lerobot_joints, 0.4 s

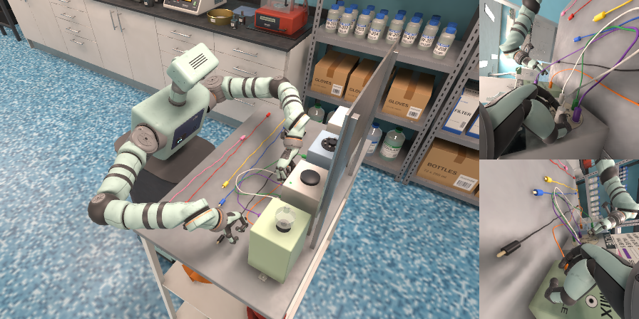R joints 77 86 -41 91 140 -74 -58, 616 -310 59, 50 0 -87, -1 100 0, 12, tips 15 22 91, 15 57 91, 5 36 62. L joints 119 41 -77 72 131 -61 -41, 646 -56 94, 46 -9 -88, 21 98 1, 1, tips 17 -29 90, 16 -49 91, 5 -38 52. Torso joints 107. Base. Camera 886 -756 864, -39 62 -68, 84 54 1
{"right_j1.pos": 76.7, "right_j2.pos": 85.8, "right_j3.pos": -41.4, "right_j4.pos": 91.0, "right_j5.pos": 140.1, "right_j6.pos": -74.4, "right_j7.pos": -58.1, "right_grip.pos": 15, "right_thumb_x.pos": 14.8, "right_thumb_y.pos": 21.9, "right_thumb_z.pos": 90.6, "right_index_x.pos": 14.7, "right_index_y.pos": 57.4, "right_index_z.pos": 91.3, "right_middle_x.pos": 5.2, "right_middle_y.pos": 36.4, "right_middle_z.pos": 62.5, "left_j1.pos": 119.3, "left_j2.pos": 40.8, "left_j3.pos": -77.3, "left_j4.pos": 71.8, "left_j5.pos": 131.2, "left_j6.pos": -60.8, "left_j7.pos": -40.7, "left_grip.pos": 2, "left_thumb_x.pos": 16.6, "left_thumb_y.pos": -29.2, "left_thumb_z.pos": 90.2, "left_index_x.pos": 15.9, "left_index_y.pos": -48.8, "left_index_z.pos": 91.0, "left_middle_x.pos": 5.5, "left_middle_y.pos": -37.7, "left_middle_z.pos": 52.5, "t1.pos": 107.5, "forward.pos": 0.0, "left.pos": 0.0, "turn_left.pos": 0.0}

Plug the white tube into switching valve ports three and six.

{"right_j1.pos": 76.9, "right_j2.pos": 85.4, "right_j3.pos": -41.5, "right_j4.pos": 90.6, "right_j5.pos": 140.0, "right_j6.pos": -74.6, "right_j7.pos": -58.1, "right_grip.pos": 15, "right_thumb_x.pos": 14.9, "right_thumb_y.pos": 21.7, "right_thumb_z.pos": 90.4, "right_index_x.pos": 14.7, "right_index_y.pos": 57.4, "right_index_z.pos": 91.3, "right_middle_x.pos": 5.3, "right_middle_y.pos": 37.1, "right_middle_z.pos": 61.8, "left_j1.pos": 120.3, "left_j2.pos": 39.5, "left_j3.pos": -79.0, "left_j4.pos": 68.3, "left_j5.pos": 133.0, "left_j6.pos": -60.7, "left_j7.pos": -40.8, "left_grip.pos": 0, "left_thumb_x.pos": 17.1, "left_thumb_y.pos": -49.8, "left_thumb_z.pos": 77.5, "left_index_x.pos": 19.6, "left_index_y.pos": -28.6, "left_index_z.pos": 76.0, "left_middle_x.pos": 5.5, "left_middle_y.pos": -37.5, "left_middle_z.pos": 52.9, "t1.pos": 107.3, "forward.pos": 0.2, "left.pos": 0.2, "turn_left.pos": 0.0}
